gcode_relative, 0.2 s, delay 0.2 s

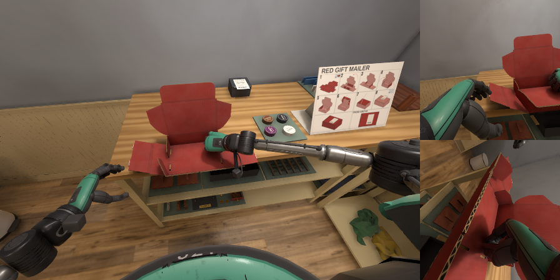R 508 -96 19, 59 -14 -79, 25 97 1, 0, tips 14 38 124, 21 50 124, 5 50 124, -12 48 120, -27 49 109. L 351 228 94, 45 -50 -74, -89 -23 -39, 70, tips 15 -5 124, 21 -89 125, 3 -90 126, -12 -90 122, -27 -91 108. Base. Head -9 47. Camera 87 -12 546, 66 -10 -75, -15 -99 0

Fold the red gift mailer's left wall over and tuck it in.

T2 G91 G1 X2.7 Y2.0 Z-32.3 A-1.5 B0.5 C0.5 S69.7
